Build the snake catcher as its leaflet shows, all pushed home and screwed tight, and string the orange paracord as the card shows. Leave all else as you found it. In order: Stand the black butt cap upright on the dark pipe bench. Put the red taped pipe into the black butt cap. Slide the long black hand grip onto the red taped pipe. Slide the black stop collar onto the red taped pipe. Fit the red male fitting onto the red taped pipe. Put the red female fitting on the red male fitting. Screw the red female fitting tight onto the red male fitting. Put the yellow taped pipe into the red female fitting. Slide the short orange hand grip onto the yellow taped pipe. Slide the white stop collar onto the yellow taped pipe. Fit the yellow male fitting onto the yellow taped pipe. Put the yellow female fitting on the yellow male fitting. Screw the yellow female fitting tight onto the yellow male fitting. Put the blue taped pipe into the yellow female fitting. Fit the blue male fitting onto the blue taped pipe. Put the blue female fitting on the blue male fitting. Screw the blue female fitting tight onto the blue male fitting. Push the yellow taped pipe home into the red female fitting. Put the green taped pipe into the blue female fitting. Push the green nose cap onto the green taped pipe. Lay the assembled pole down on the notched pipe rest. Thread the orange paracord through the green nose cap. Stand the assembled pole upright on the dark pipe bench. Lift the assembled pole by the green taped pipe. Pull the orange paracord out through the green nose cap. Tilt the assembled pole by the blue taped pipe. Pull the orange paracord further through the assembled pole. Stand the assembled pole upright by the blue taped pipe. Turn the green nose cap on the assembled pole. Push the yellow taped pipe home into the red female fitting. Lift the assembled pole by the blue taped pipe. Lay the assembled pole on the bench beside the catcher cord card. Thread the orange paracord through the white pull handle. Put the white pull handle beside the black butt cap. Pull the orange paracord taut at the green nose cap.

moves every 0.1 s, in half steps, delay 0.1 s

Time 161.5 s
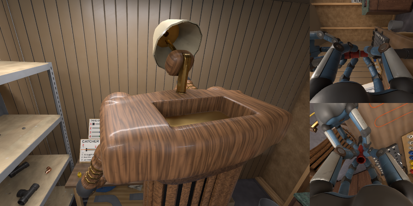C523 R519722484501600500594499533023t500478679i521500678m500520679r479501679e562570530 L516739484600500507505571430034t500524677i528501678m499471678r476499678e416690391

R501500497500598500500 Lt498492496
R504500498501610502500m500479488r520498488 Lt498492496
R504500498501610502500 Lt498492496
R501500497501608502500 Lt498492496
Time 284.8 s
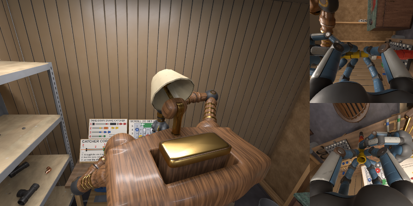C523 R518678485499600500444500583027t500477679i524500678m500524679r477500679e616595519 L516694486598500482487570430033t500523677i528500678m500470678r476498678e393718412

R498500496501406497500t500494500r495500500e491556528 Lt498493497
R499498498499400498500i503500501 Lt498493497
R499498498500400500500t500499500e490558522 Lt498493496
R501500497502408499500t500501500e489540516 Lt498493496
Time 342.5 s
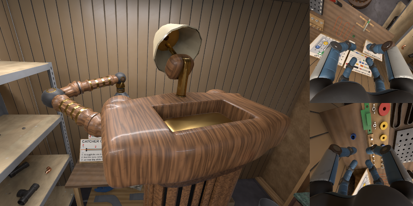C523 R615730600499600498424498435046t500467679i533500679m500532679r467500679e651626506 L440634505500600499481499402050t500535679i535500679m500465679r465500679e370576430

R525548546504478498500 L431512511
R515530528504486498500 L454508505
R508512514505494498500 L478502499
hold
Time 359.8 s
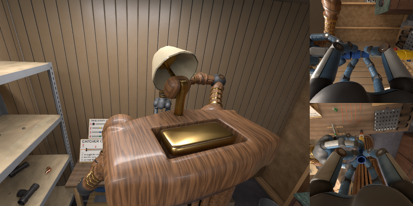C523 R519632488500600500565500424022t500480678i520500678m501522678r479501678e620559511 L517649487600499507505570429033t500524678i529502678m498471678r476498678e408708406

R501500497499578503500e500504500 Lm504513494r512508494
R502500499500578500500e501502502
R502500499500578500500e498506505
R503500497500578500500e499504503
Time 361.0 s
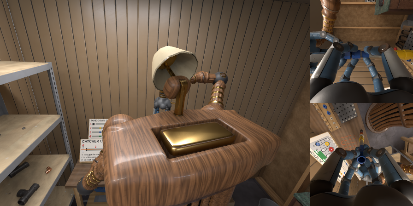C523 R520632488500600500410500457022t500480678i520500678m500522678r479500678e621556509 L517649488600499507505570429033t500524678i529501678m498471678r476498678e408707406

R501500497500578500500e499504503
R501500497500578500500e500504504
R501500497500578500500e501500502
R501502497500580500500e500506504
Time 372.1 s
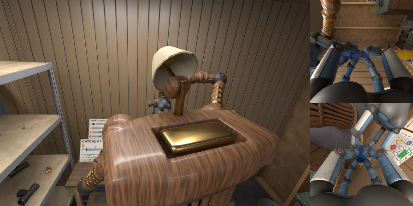C523 R519633488500600500524500597022t500477679i519500679m500519678r477500679e620557509 L517649488600500507505570429033t500524678i529501678m499471678r476498678e408708406

R504500498500582500500e502508504 Lt498491496
R504498498500582500500e502510505 Lt498491496
R502498499500566500500 Lt498491496
R501500497500532500500 Lt498491496
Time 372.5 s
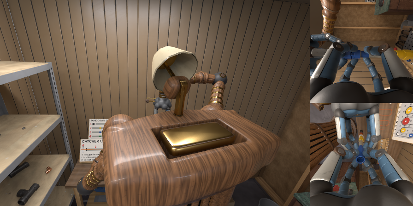C523 R519633488500600499576500565023t500478679i519500679m500519678r477500679e621557509 L517649488600500507505570429033t500524678i529501678m499471678r476498678e407708406

Lt498491495
Rt500512494i481501490m500484492r519499490 Lt498491495
Rt500509495i484501492m500488494r516499492 Lt498491495
Rt500505498i491500496m500493497r509499496e499510507 Lt498491496
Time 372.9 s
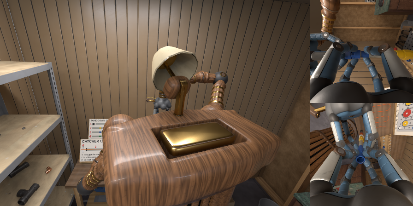C523 R519633488500600499581500559023t500477679i519500679m500520679r477500679e621556508 L517649487600500507505570429033t500524678i529501678m499471678r476498678e408707406

Rt500501500i499500500m500499500r501500500e498520516 Lt498491496
R501500497502478499500t500499500i501500500m500501500r499500500e495538528 Lt498491496
R501500497502434499500t500499499i501500499m500501499r499500499 Lt498491496
R501500497500402500500t500498499i502500499m500502499r499500499 Lt498491495
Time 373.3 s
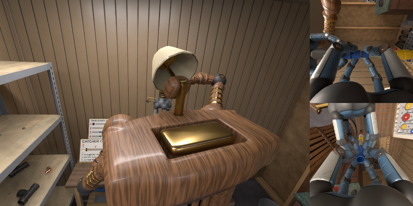C523 R519633488500600500572500570026t500476679i521501680m499521679r476499679e621560511 L517649487600500507505570429033t500524678i529501678m499471678r476498678e407708406

R501500497500394500500t500498499i502500499m500503499r498501499 Lt498491495
R501500497500396500500t500495500i509499500m500507500r495501500e477572541 Lt498491495
R501500493502396499500t500495500i508499500r496500501 Lt498491496
R501500493502396499500t500498501 Lt498491496
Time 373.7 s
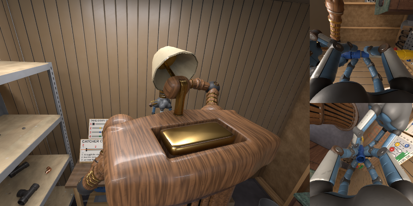C523 R519633488499600500499500600034t500472679i526500679m499525678r473500678e617577521 L517649488600500507505570429033t500524678i529501678m499471678r476498678e407708406

R500500496502396499500t500501500i502500500r499500500 Lt498491496
R498500496502396499500m501501501 Lt498491496
R500500496501396497500i499500500 Lt498491496
R501500497501396497500 Lt498491495
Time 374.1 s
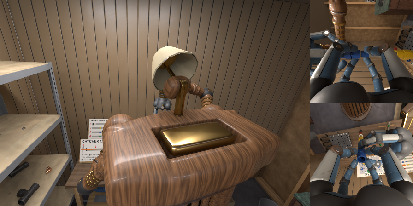C523 R519633488499600500427499568038t500471679i530500679m500528679r471500679e610594528 L517649487600500507505570429033t500524678i529501678m499471678r476498678e407708406

R501498497502396499500e462564517 Lt498491495
R500498496502396499500 Lt498491495
R500500496502402499500e464544507 Lt498491496
R500500496502408499500e484520503 Lt498491496
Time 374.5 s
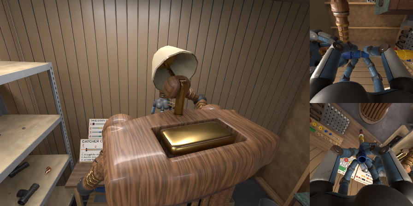C523 R519633488499600500400499495038t500471679i529500679m500529679r471500679e601608533 L517649487600500507505570429033t500524678i529501678m499471678r476498678e408707406

R501500497502408499500e498504501 Lt498491496
R501498497502408499500e503500501 Lt498491495
R501498497502410499500e503500501 Lt498491495
R501500497500410500500e502502499 Lt498491495
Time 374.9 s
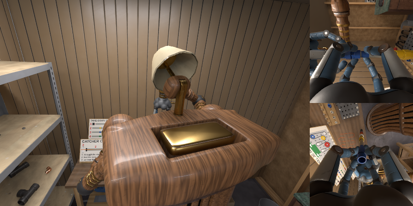C523 R519633488499600500428500431038t500471679i529500679m500529679r471500679e599610533 L517649487600500507505570429033t500524678i529501678m499471678r476498678e408707406

R501500497500410500500e500506500 Lt498491496
R501500497502410499500e498504501 Lt498491496
R501498497502408499500e503500501 Lt498491496
R501498497500408500500e504502500 Lt498491496
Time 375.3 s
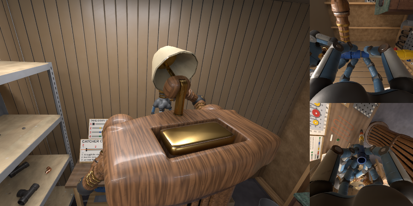C523 R519633488500600500490500401038t500471679i529500679m500529679r471500679e599610533 L517649487600500507505570429033t500524678i529501678m499471678r476498678e408707406

R501498497500410500500e500504500 Lt498491496
R501500497500410500500e500504500 Lt498491495
R501500497501410502500e502504499 Lt498491495
R501498497501408502500e504504500 Lt498491495
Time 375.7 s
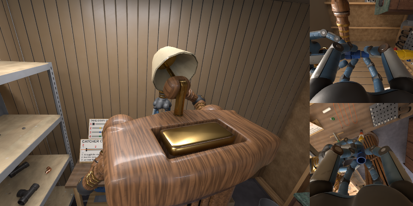C523 R519633488500600500564500423038t500471679i529500679m500529679r471500679e599610533 L517649487600500507505570429033t500524678i529501678m499471678r476498678e408707406

R503498497500430500500e500504500 Lt498491496
R503500497500468500500 Lt498491496
Lt498491496
Lt498491496
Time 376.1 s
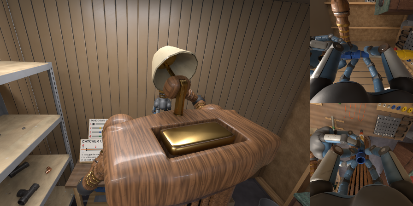C523 R519633488500600500585500448038t500471679i529500679m500529679r471500679e599611533 L517649487600500507505570429033t500524678i529501678m499471678r476498678e408707406

R501498497 Lt498491495
Rt500505500i495500500m500494500r505500500e505492498 Lt498491495
Re514482496 Lt498491495
R501498497t500505500i494500500m500494500 Lt498491496
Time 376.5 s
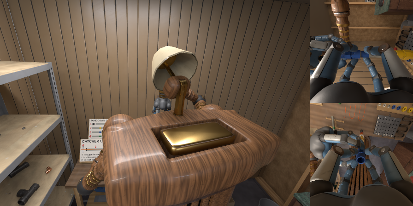C523 R519633488500600500585500447033t500474679i527500679m500526679r473500679e600610533 L517649487600500507505570429033t500524678i529501678m499471678r476498678e408708406

Rt500505500i494500500m500494500r505500500 Lt498491496
Rt500505500i494500500m500494500r505500500 Lt498491496
Rt500501500i494500500m500499499r502500500 Lt498491496
Rt500502499i497500499m500495498r503500499 Lt498491495
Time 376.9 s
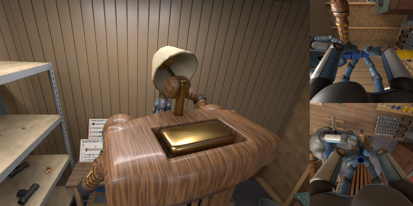C523 R519633488500600500585500447025t500478680i521500680m500522681r476500680e601608533 L517649487600500507505570429033t500524678i529501678m499471678r476498678e408708406

Rt500507496i490500495m500488494r510500495 Lt498491495
Rt500513493i484500490m500481490r518500490 Lt498491495
Rt500512494i485500491m499483491r516500491 Lt498491496
Re508494499 Lt498491496
Rr515500492e515480495 Lt498491496
Lt498491496
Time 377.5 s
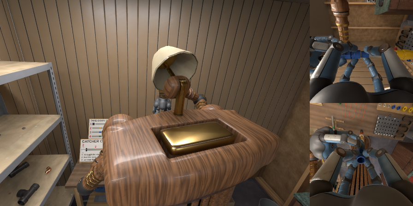C523 R519633488500600500585500447023t500479679i520500679m500521679r478500679e601607532 L517649487600500507505570429033t500524678i529501678m499471678r476498678e408707406

Lt498491495
Lt498491495
Lt498491495
Lt498491496
R501498497500524500500 Lt498491496
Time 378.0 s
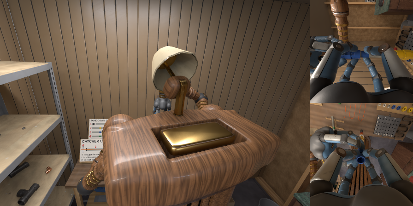C523 R519633488500600500585500447023t500479679i520500679m500521679r478500679e603605532 L517649487600500507505570429033t500524678i529501678m499471678r476498678e408708406

R503498497500566500500e530458489 Lt498491496
R503500497500592500500i485500491m499482490r516499491 Lt498491496
R503498497500600500500t500513493i483501490m499480489r518499490e539434478 Lt498491495
R501498497500602500500t500514492i481501489m499478488r520499489 Lt498491495
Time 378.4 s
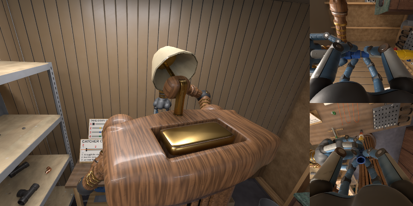C523 R519633488500600500555500417023t500479679i520500679m501521679r478500679e607597530 L517649487600500507505570429033t500524678i529501678m499471678r476498678e408708406

R501500497501604502500t500515492i480501489e533434472 Lt498491495
R501498497501604502500r520499489 Lt498492496m507515492
R501498497500604500500e528428465 Lt498492496
R500498496500604500500 Lt498492496
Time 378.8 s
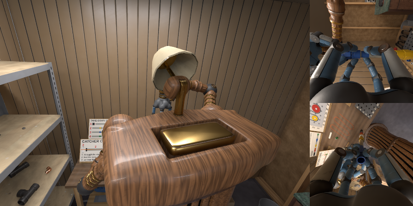C523 R519633488500600500479500402022t500479679i520500679m501521679r478500679e615581524 L517649487600499507505570429033t500524678i529501678m499471678r476498678e408708406

R500498496500606500500e523428459 Lt498491496m507515493
R501498497499606503500e523426453 Lt498491496
R501498497499598503500 Lt498491496
R501498497500588500500 Lt498491496
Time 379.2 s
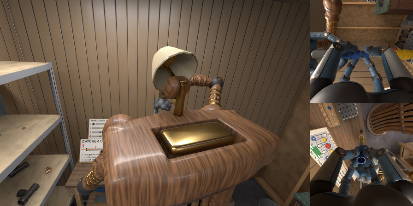C523 R519633487500600500414500449022t500479679i520500679m501521679r478500679e620564514 L517649487600500507505570429033t500524678i529501678m499471677r476498678e408708406

R502498499500582500500e502478484 Lt498491496
R499498498500580500500e500508504 Lt498491496
R499498498498580501500e500506504 Lt498491496
R500498500500580500500e500504504 Lt498491495
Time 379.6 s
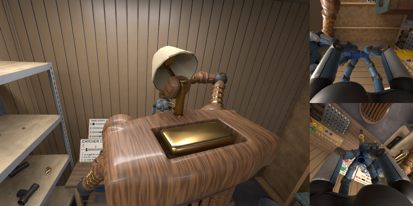C523 R519633487500600500401500512022t500479679i520500679m501521679r478500679e620557509 L517649487600500507505570429033t500524678i529501678m499471678r476498678e408708406

R501498497500580500500e499508507 Lt498491495
R500498496500580500500e499504503 Lt498491495
R501498497500580500500e498508505 Lt498492496
R501498497500580500500e501496497 Lt498492496
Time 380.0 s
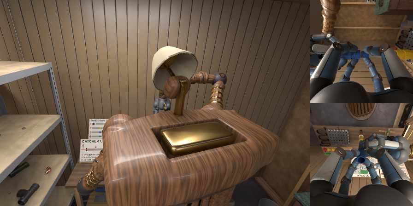C523 R519633487500600500426500568022t500479679i520500679m501521679r478500679e620557509 L517649488600500507505570429033t500524678i529501678m499471678r476498678e408708406

R501498497500578500500e501496497 Lt498492496
R501498497500580500500e500500500 Lt498492496
R501498497500580500500e501502502 Lt498492496
R501498497500580500500e499508507 Lt498492496
